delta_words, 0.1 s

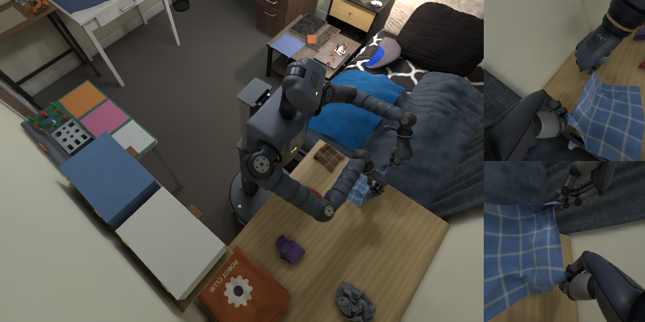R 599 1201 415, -2 84 -54, 100 -1 -4, 0, tips 14 46 123, 22 51 126, 5 51 126, -13 47 122, -28 49 110. L 714 1185 563, -14 98 -13, -17 11 98, 0, tips 16 -56 119, 21 -62 128, 5 -43 120, -12 -48 122, -27 -49 109. Base. Camera 1310, -3 90 44, 100 3 0

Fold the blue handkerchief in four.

R left 13 down 5 away 11 tipaway 0t506529484i496478489m500489494r500500500l500501500 L left 15 down 5 away 12 tipaway 0t502483490i499527489m500499501r500500500l500500500 B500500500
